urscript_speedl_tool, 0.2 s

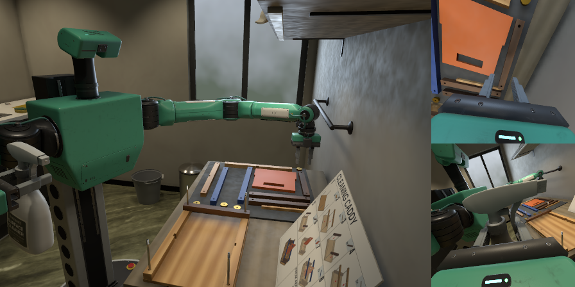R -404 268 585, 44 1 90, 89 17 -43, 51. L 378 447 1126, 0 100 -1, 99 0 -11, 39. Base. Camera 581, 0 31 95, 100 0 0

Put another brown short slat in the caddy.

speedl(in_tool([0.000, 0.000, 0.000, 0.00, 0.00, 0.00]), a=5) # right
rq_move(148) # right
speedl(in_tool([0.049, 0.055, 0.049, 0.00, 0.00, 0.23]), a=5) # left
rq_move(165) # left
set_base([0.000, 0.000, 0.00])
